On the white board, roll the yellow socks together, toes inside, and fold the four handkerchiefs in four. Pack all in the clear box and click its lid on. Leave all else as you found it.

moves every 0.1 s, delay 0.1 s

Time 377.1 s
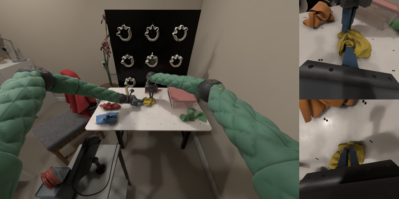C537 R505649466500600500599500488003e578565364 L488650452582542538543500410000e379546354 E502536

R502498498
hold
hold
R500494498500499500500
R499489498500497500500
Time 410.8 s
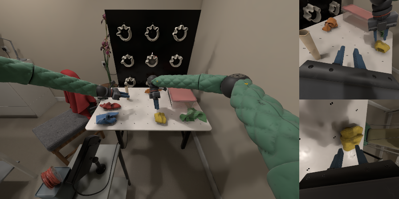C537 R512634411513586450523448418035e601555360 L456620434582542539542500409026e352517330 E502536

R448485504512505505500 L481490485e489501490
R445486504511505505500 L482490486500501500505e489503490
R447487504512505505500 L484491487500501500500e491503492
R454489503512505506500 L487492489500501500503e493505494
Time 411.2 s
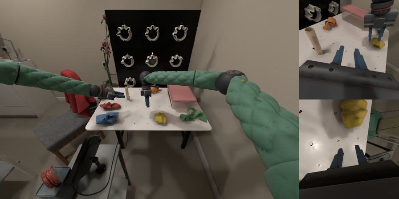C537 R489628413503594466519466408035e592552363 L448616428583542537541500409031e345517322 E502536

R465492503512505506500 L491493491500501500500e496506498
R478495503511505505500 L495496493500501500500e499505501
R489496501507504504500 Le503504505
R497497500503502502500 L500498498
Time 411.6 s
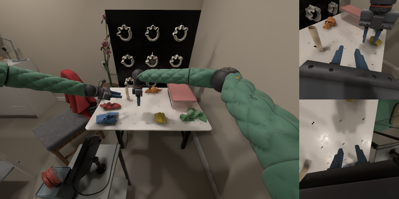C537 R478627414495598479515480403035e590550364 L445615426583542536540500408034e342517319 E502536

hold
hold
hold
hold
